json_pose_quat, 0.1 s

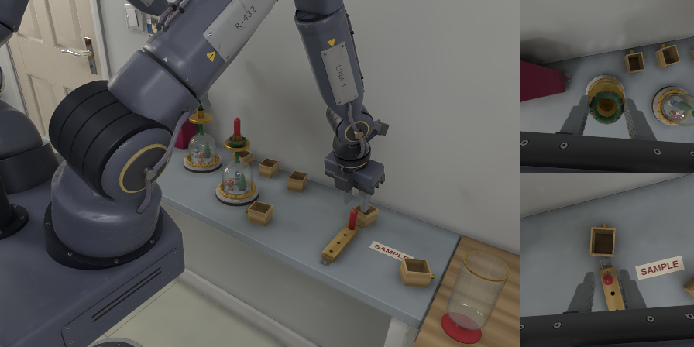R 517 -351 84, 34 -5 -94, -15 -99 0, 32. L 547 126 193, 31 -8 -95, -26 -97 0, 45. Base. Camera -190 -594 556, 71 50 -50, 59 -81 3
{"right": {"position": [0.517, -0.351, 0.084], "rotation": [0.014, 0.982, -0.074, 0.176], "gripper": 0.032}, "left": {"position": [0.547, 0.126, 0.193], "rotation": [0.020, 0.978, -0.128, 0.161], "gripper": 0.045}, "base": [0.000, 0.000, 0.000]}

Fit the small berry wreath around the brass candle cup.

{"left": {"position": [0.547, 0.127, 0.191], "gripper": 0.043}}
